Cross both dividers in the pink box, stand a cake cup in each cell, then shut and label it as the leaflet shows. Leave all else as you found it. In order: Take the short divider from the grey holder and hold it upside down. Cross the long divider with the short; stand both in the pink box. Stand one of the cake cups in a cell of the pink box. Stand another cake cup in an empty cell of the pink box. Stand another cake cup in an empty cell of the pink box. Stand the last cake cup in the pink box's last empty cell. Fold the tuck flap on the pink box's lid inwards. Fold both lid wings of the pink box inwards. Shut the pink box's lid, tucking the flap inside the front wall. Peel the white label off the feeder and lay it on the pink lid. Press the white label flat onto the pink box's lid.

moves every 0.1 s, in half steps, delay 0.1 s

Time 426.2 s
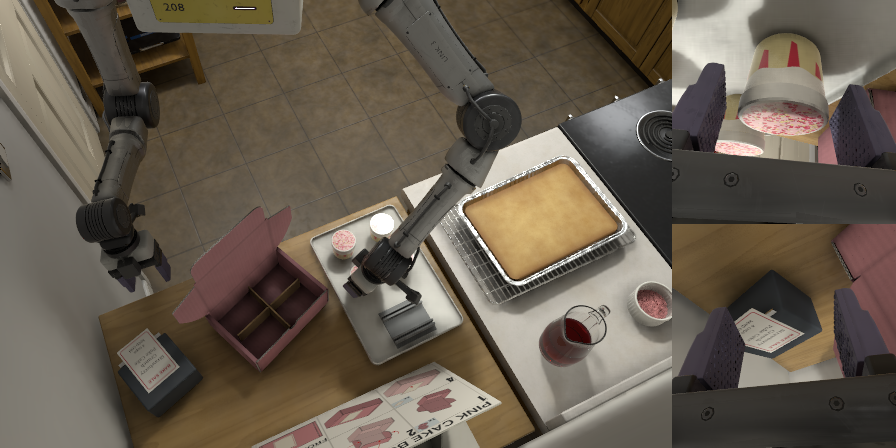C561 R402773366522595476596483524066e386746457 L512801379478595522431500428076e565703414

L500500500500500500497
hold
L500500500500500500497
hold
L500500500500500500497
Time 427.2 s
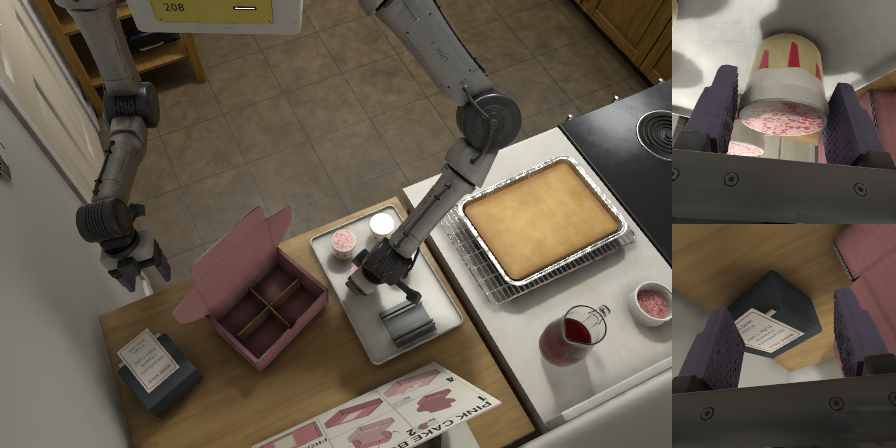C561 R402773366522595476596483524066e386746457 L512801379478595522431500428058e565703414

L500500500500500500497
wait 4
L500460500
L499420498
L494404495
L477416493
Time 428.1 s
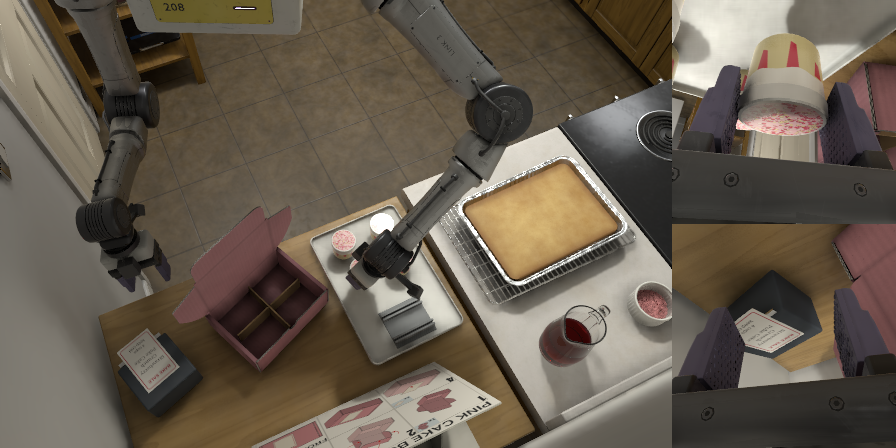C561 R402773366523595476596483524066e386746457 L512791379478595521431500428057e568699414

L438440482e489484470
L404466468e455508449
L381486461e429526438
L378496460e418530440
L378500463e411530440
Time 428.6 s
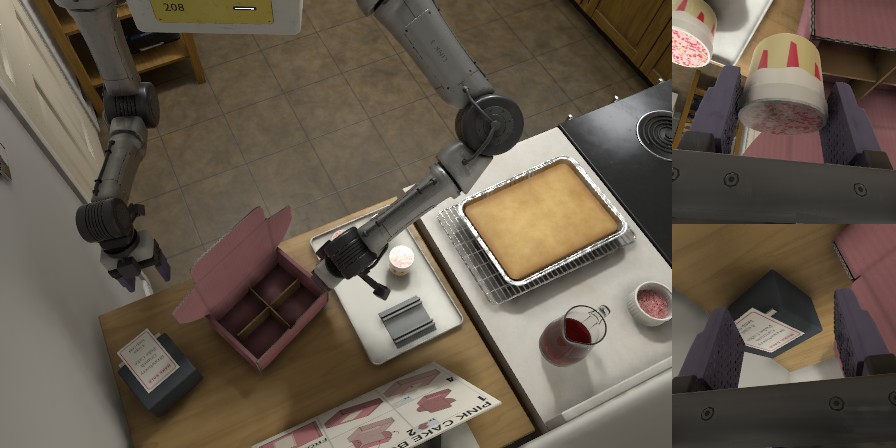C561 R402773366522595476596483524066e386746457 L491780372478595522431500428057e563697406

L377500462
L377502462
L378502460
L378502460
L385500463
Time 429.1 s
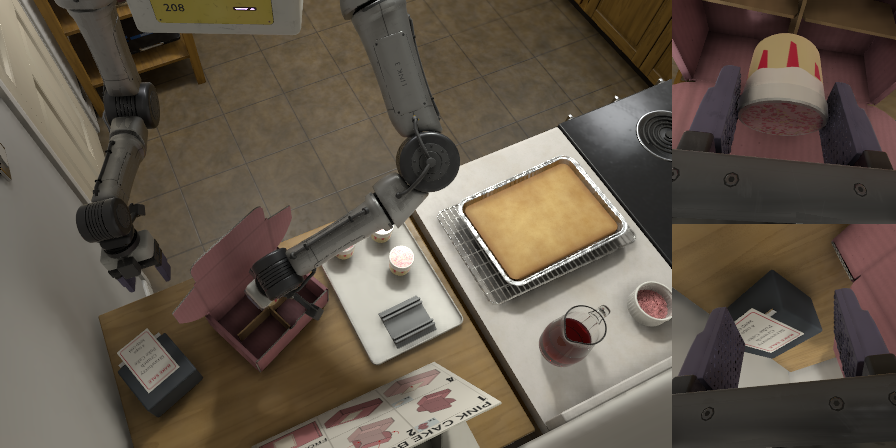C561 R402773366522595476596483524066e386746457 L458780362478595522431501428057e536705392

L427500478
L475500491
hold
hold
L500520500
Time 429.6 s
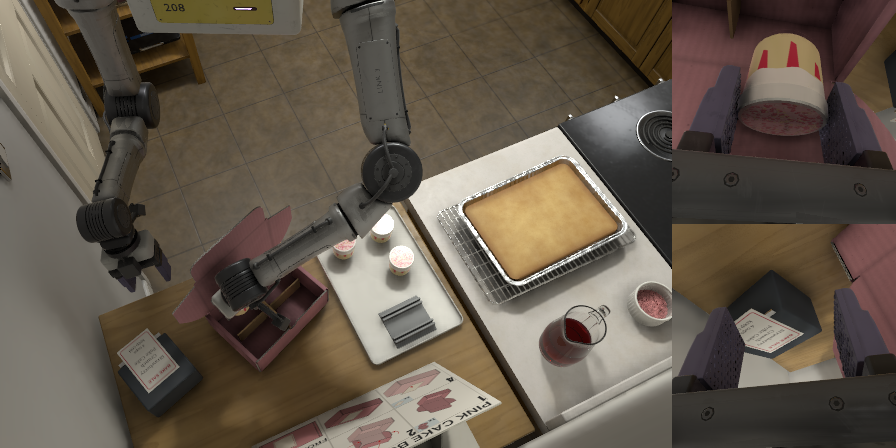C561 R402773366522595476596483524066e386746457 L445780358478595522431501428057e521707388

L502542499
L501558502e475518510
L498562501
L500562500
L500556500
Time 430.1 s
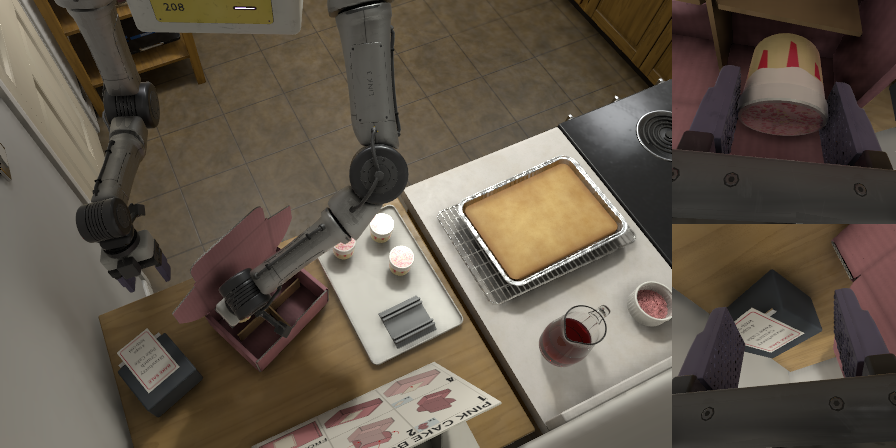C561 R402773366522595476596483524066e386746457 L445793358478595522431500428057e516711390

L500542500
L500528500497498500509
L500514500
L502504499500500500500
hold
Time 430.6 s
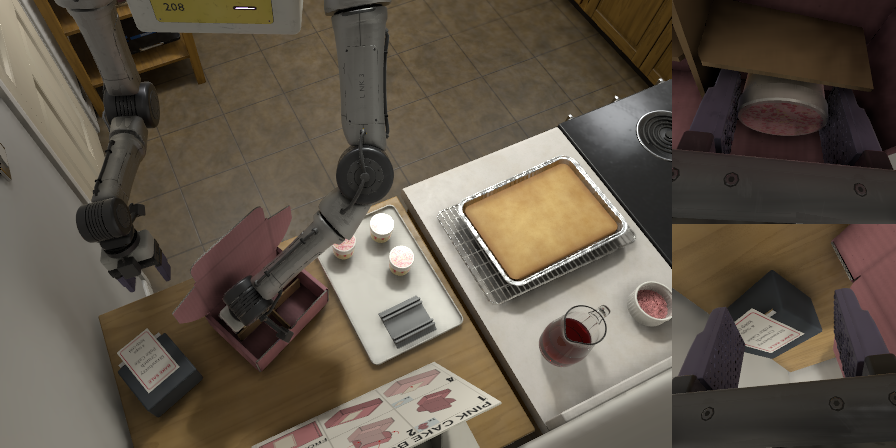C561 R402773367522595476596483524066e386746457 L445801359478595521431500427059e510715393

hold
hold
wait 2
L500462500
L502426503
L517418509
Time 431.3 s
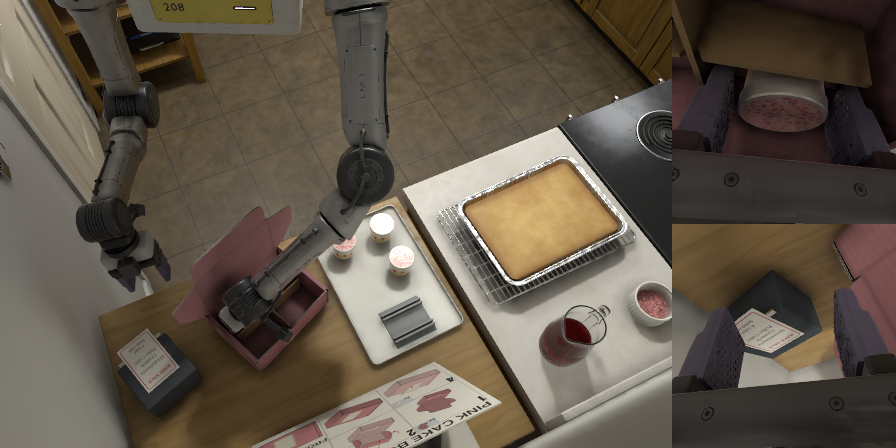C561 R402773367522595477596483524066e386746457 L445799359477595521431500427066e512714392

L535438526e574470494
L561466549e591478510
L587490567
L600502577
L601504578
